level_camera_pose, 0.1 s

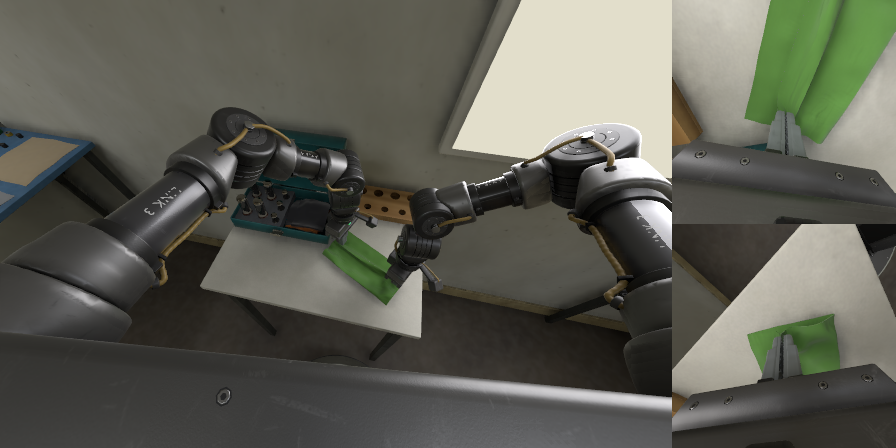R 174 669 273, -4 100 -1, -66 -4 -75, 2. L 20 670 407, 0 100 -5, -57 -4 -82, 1. Base. Head 5 55. Camera 693, 0 82 57, 100 0 0
R544667318496600499434496425002 L505668352500600495443496418001 B500500500 E500500

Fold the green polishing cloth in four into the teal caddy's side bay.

R544670318499600500434499425003 L505670352501600498442499418003
